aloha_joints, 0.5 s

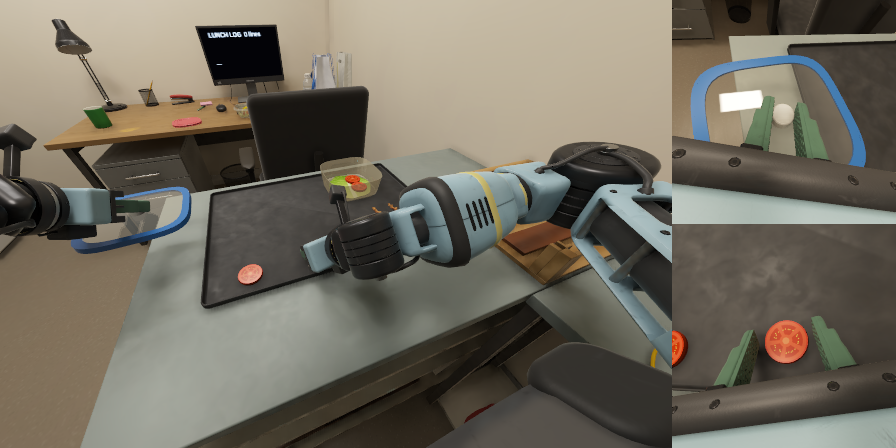R joints 130 41 -100 128 -141 75 87, 558 -119 23, 72 12 -69, 17 -99 0, 58. L joints 118 48 -70 105 -122 60 37, 680 191 131, 74 -31 -59, -38 -92 0, 22. Torso joints 246. Base. Head -22 41. Camera 240 -31 374, 70 -28 -66, -37 -93 0
[2.062, 0.846, -1.217, 1.833, -2.132, 1.042, 0.653, 0.20, 2.262, 0.710, -1.751, 2.228, -2.454, 1.313, 1.523, 0.52, 0.246, 0.000, 0.000, 0.000, -0.376, 0.717]

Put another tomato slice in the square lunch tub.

[2.062, 0.846, -1.217, 1.832, -2.132, 1.041, 0.652, 0.13, 2.249, 0.706, -1.758, 2.224, -2.473, 1.316, 1.523, 0.52, 0.246, 0.000, 0.000, 0.000, -0.377, 0.717]
